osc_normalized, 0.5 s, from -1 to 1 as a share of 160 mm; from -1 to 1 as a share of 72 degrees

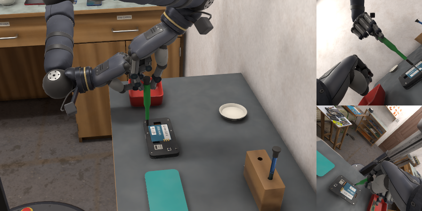R 430 -90 1023, -3 2 -100, -95 -31 2, 1, tips 15 37 124, 15 61 125, 7 45 63, -10 43 56, -22 42 51. L 419 21 961, 83 26 -49, -51 2 -86, 0, tips 21 -44 81, 17 -48 124, 6 -44 74, -10 -40 66, -23 -38 60. Base. Camera 509 -868 1489, -6 83 -56, 100 7 -1

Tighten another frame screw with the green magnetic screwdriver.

[-0.003, -0.004, 0.002, 0.000, 0.000, 0.000, 1.00, 0.000, 0.000, 0.000, 0.000, 0.000, 0.000, 0.000, 0.000, 0.000, 0.000, 0.000, 0.000, 0.000, 0.000, 0.000, 0.000, 0.000, 0.000, 0.000, 0.000, 0.000, 1.00, 0.000, 0.000, 0.000, 0.000, 0.000, 0.000, 0.000, 0.000, 0.000, 0.000, 0.000, 0.000, 0.000, 0.000, 0.000, 0.000, 0.000, 0.000]
